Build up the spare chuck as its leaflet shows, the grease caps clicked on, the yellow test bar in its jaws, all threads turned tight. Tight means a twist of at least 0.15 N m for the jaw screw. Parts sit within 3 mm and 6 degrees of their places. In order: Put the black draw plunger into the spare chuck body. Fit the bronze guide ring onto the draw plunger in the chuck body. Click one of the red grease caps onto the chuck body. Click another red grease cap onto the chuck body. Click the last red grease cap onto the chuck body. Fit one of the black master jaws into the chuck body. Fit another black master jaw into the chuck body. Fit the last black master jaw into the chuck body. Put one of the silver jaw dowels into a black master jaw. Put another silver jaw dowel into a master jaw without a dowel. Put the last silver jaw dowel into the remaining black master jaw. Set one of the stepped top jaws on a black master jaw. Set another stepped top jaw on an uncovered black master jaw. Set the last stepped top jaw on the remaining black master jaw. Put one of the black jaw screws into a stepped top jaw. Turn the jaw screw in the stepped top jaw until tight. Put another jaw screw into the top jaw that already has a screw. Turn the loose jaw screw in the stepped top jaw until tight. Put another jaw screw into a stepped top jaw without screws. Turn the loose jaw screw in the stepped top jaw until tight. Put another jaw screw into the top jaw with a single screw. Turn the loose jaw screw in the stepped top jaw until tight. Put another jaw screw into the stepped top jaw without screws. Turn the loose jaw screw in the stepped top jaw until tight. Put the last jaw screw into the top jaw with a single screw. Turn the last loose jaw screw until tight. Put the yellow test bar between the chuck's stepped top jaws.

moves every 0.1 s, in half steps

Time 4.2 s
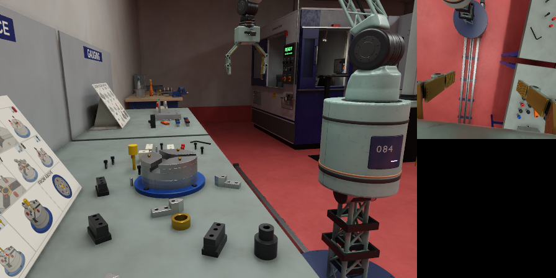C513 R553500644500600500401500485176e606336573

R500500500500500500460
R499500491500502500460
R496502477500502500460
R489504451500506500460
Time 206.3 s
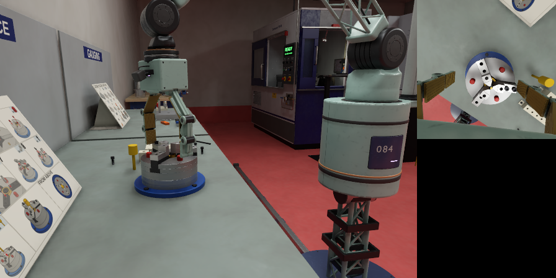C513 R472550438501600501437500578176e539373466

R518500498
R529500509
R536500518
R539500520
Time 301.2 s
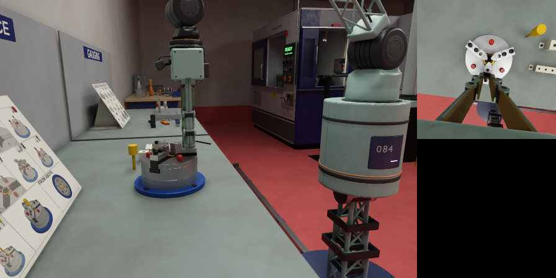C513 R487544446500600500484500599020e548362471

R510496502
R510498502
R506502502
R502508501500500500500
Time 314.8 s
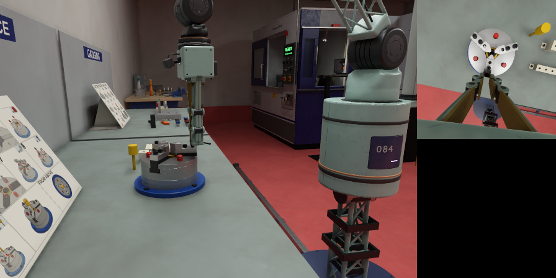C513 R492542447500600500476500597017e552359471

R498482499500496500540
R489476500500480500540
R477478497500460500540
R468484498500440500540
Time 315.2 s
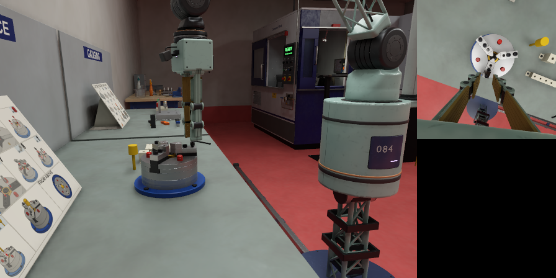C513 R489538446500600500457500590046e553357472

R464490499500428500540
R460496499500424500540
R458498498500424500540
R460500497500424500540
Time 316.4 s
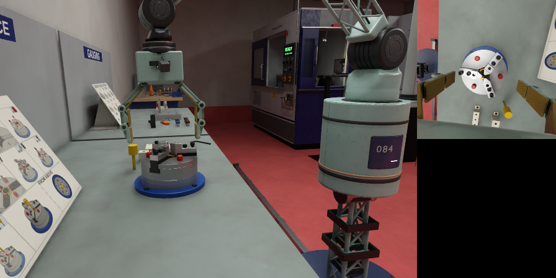C513 R470546445501600500401501484176e540370471

R498536499
R492518499
R483508495
R488500487
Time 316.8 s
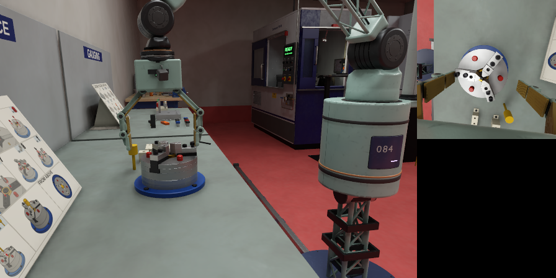C513 R469550445502600500401502484176e537373470

R491498475
R494498467
R494498467
R499498480
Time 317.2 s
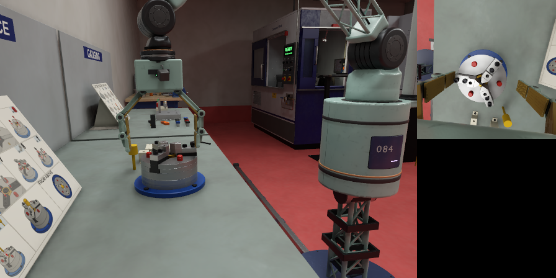C513 R470550440501600500401501483176e537374468

R503498497
R500498528
R492498546
R486498535
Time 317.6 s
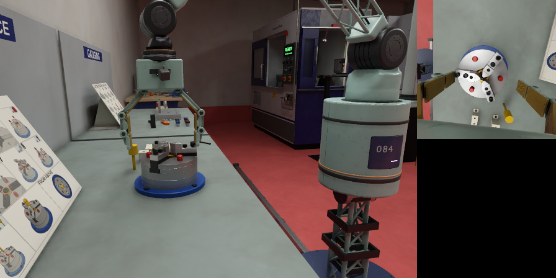C513 R469550446500600500401500485176e538372470

R486500509
R489500485
R493500469
R495500459
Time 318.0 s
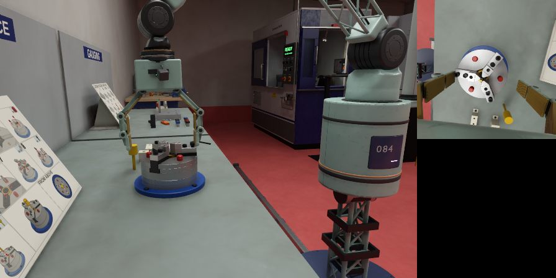C513 R469550444501600500401501483176e537373470

R493498458
R492498471
hold
hold
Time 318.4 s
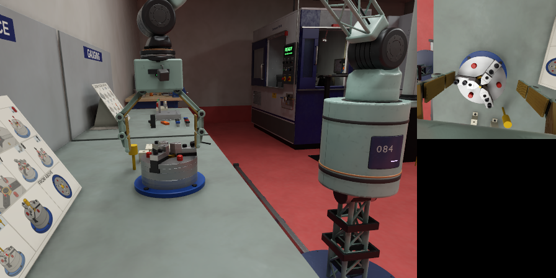C513 R470550439501600501401501484176e538374467

hold
R496498499
R503500508
R502500529
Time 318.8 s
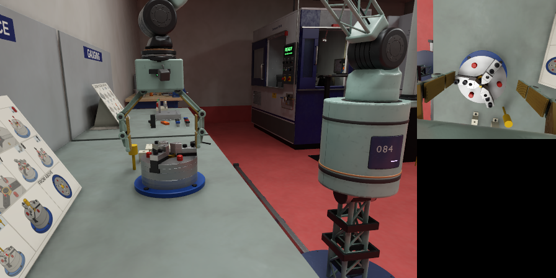C513 R470550441500600500401500485176e538373467

R494500547
R486498535
R486500509500500500500
R491500484
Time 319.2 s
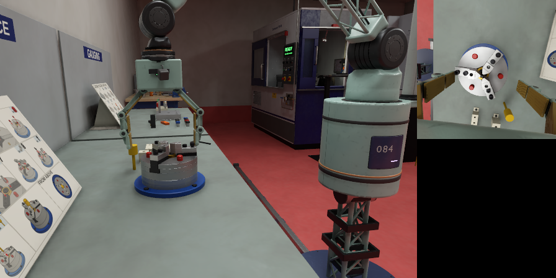C513 R469550446501600500401501484176e537373472

R493500469
R495500459
R497500458
R501500475
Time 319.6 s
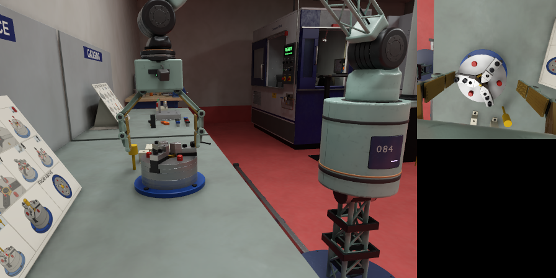C513 R470550440501600500401501483176e537373468

R503500497
R500500528
R493498545
R489498534
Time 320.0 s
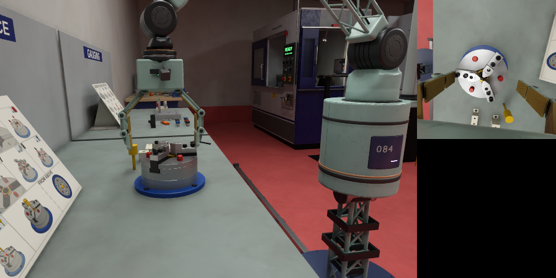C513 R469550446500600500401500485176e538372470

R486500509
R491502486
R493502469
R495500459
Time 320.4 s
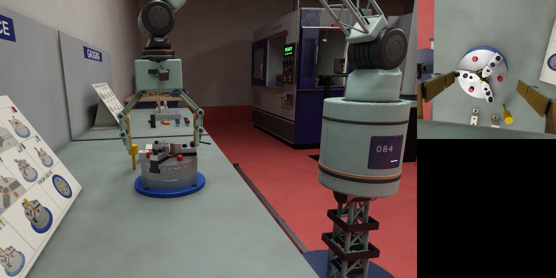C513 R469550444501600500401501483176e537373470

R497500460
R501500475
R504500495
R500500526
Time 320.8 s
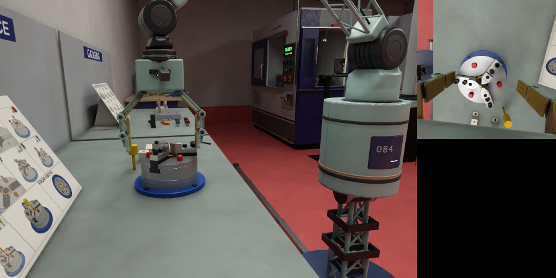C513 R470550441500600500401500484176e538373467

R494498547
R486500535
R486500509
R490502483
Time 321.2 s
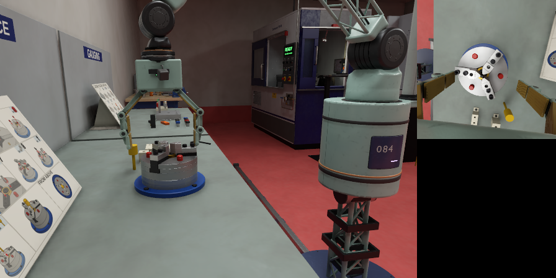C513 R469550446501600500401501484176e537373472

R493500469
R495500457
R497500458
R501500475
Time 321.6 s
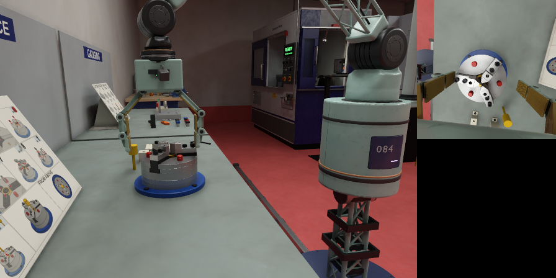C513 R470550440501600500401501483176e537374468

R503500497
R500500528
R495500545
R488500536
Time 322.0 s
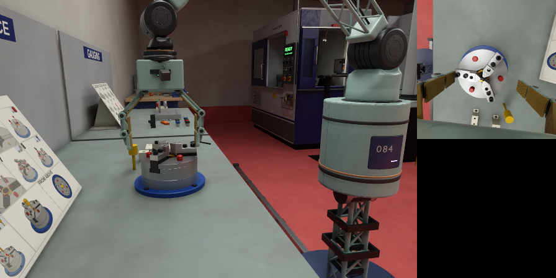C513 R469550446500600500401500484176e538372470

R486500509
R490500483
R494500467
R495500459
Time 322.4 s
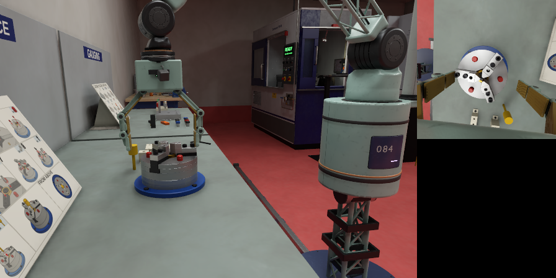C513 R469550443501600500401501483176e537373470

R495498459
R494498472
R491498484
hold
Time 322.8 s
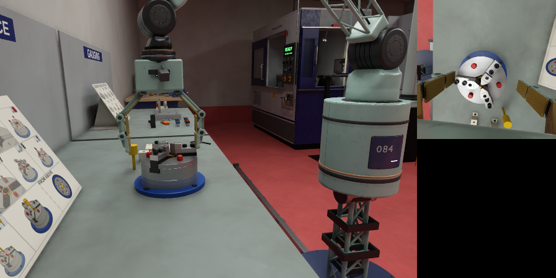C513 R470550439500600501401500484176e538374467

hold
hold
R498498499
R503498508
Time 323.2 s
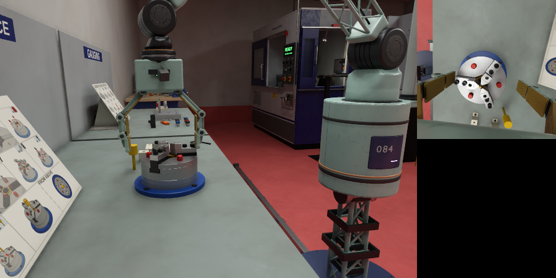C513 R470550440500600500401500485176e538373467

R501500530
R492500546
R486500535
R486500509
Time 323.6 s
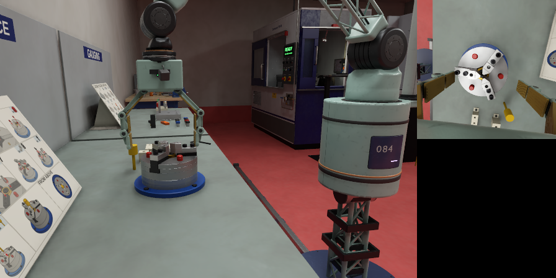C513 R469550447500600499401500485176e537372471

R491500484
R493500469
R495498459
R495498459
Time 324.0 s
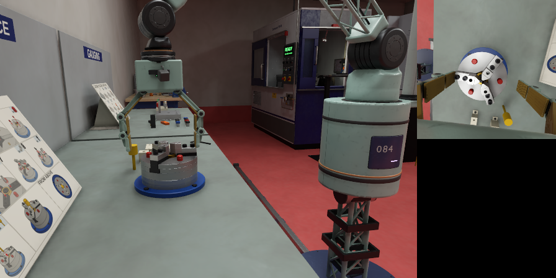C513 R469550442501600500401501483176e537373469

R493498469
hold
hold
hold
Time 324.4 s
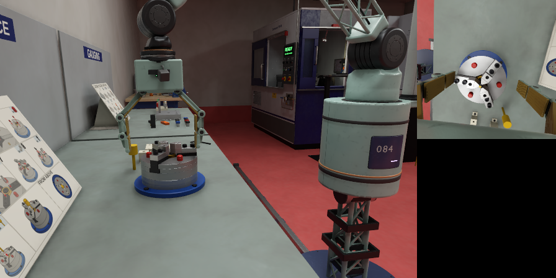C513 R470550440501600501401501483176e538374467

R497498497
R502500505
R500500526
R493500545
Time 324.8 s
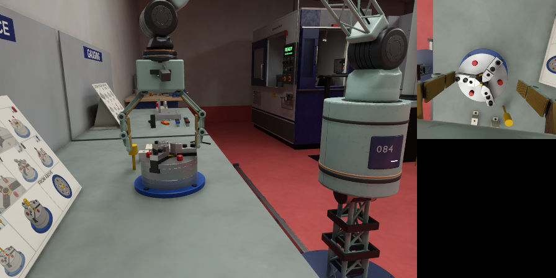C513 R470550443500600500401500484176e538373468

R488498536
R487500510
R491500486
R493500469
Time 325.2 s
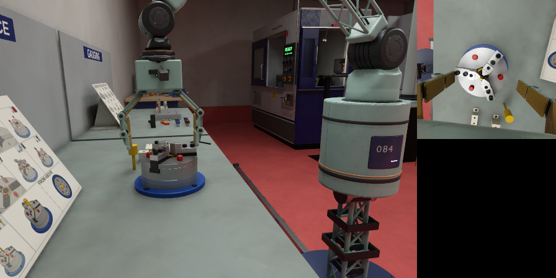C513 R469550445501600500401501484176e537373471

R495500459
R495500457
R500500472
R503498493
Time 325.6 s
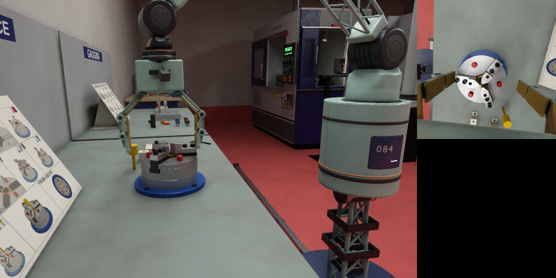C513 R470550440500600500401500483176e538373467

R499498523
R493500545
R488500536
R487500510
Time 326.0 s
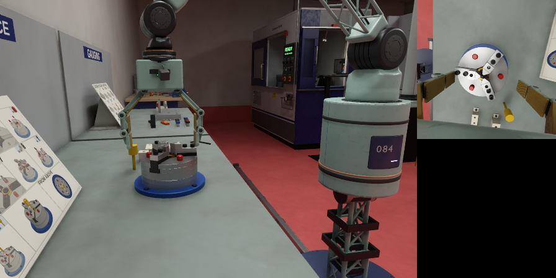C513 R469550446500600500401500485176e537372471

R491502486
R495500470
R495500459
R495500457
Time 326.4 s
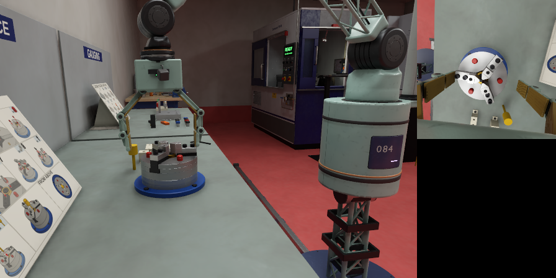C513 R469550442501600500402501483176e537373469

R493502469
R491502479
hold
hold
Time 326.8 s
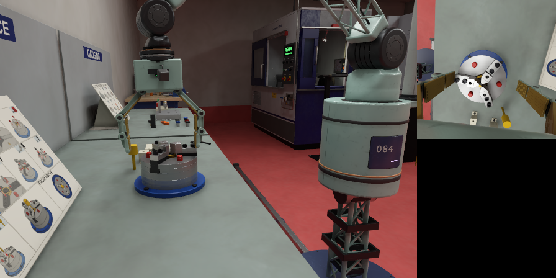C513 R470550440501600501402502482176e537374467

R498500493
R505500493499502504500
R511500487499478502500
R514500480499450502500
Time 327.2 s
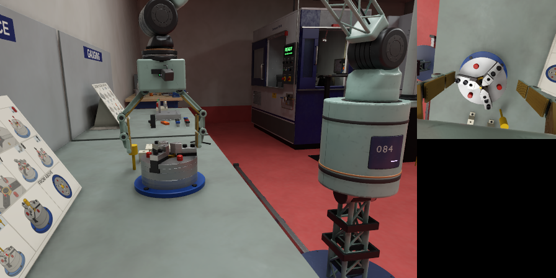C513 R471550438500600500404500471176e538373467

R518500471499432502500
R518500466500430500500
R509500467500454500500
R497500471500482500500
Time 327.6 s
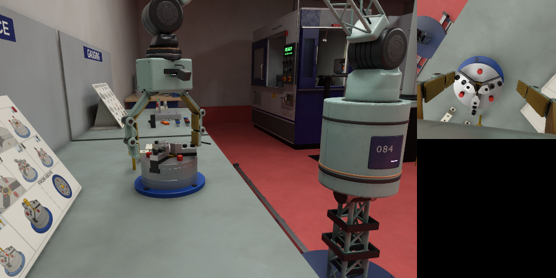C513 R474550433500600501424500435176e540373463

R490500472
R483500472498508499500
R468498487497532501500
R454498508497556503500
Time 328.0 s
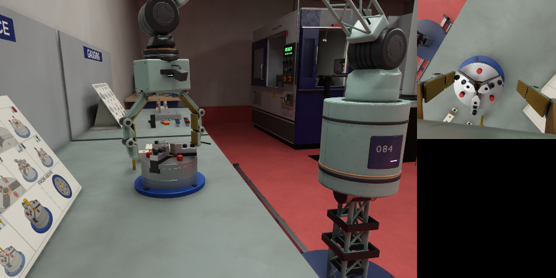C513 R473550434502600501418502443176e539374462

R451496521499572504500
R453498527500576504500
R458498531502574505500
R461498534502576505500
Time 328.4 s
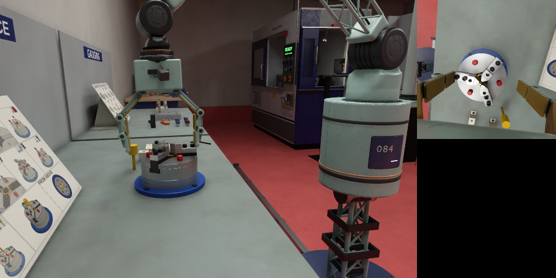C513 R469550443502600500401502485176e536374469

R466498538502576505500
R471498540502578505500
R477498542502578505500
R481498542503574503500
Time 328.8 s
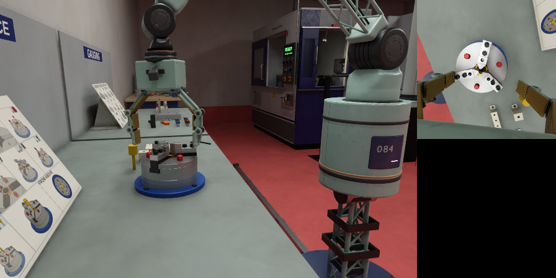C513 R470550452501600499405502531176e536372475

R489498528503552503500
R496500509504528501500
R501500498
R508498497
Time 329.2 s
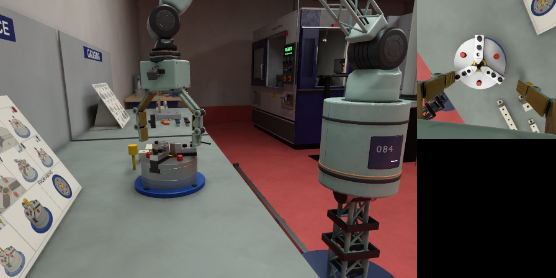C513 R471550455500600499411501545176e537370477

R508486497
R504472500
R500456500
R503448499500502500460
